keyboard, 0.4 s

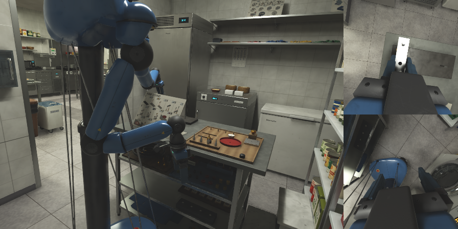R 63 465 751, 15 99 3, 25 -1 -97, 94. L -89 295 1858, 24 88 41, 85 1 -52, 29. Base. Camera 1383, 1 26 96, 100 -5 0

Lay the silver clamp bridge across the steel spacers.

L> f1 z11
